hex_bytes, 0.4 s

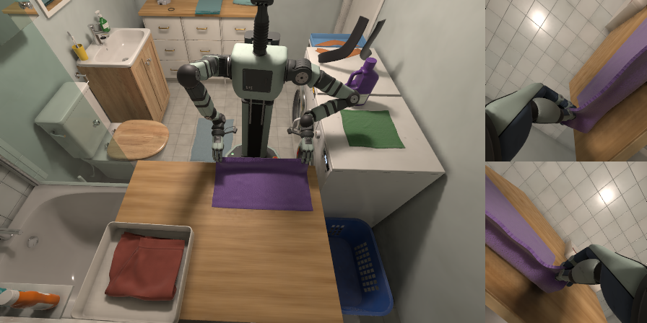R -115 922 675, -3 89 -46, -3 -46 -89, 0, tips 13 35 106, 18 45 106, 3 43 106, -11 38 102. L 304 919 662, -2 87 -48, 4 48 87, 0, tips 11 -36 105, 19 -43 106, 3 -44 106, -11 -39 102. Base. Camera 1821, 0 81 58, 100 0 0

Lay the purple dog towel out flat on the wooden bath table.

8349018078B481F7D1FFF8008008008008008008008008008008008008166FF80873280B801FFF800800800800800800800800800800800800800800800
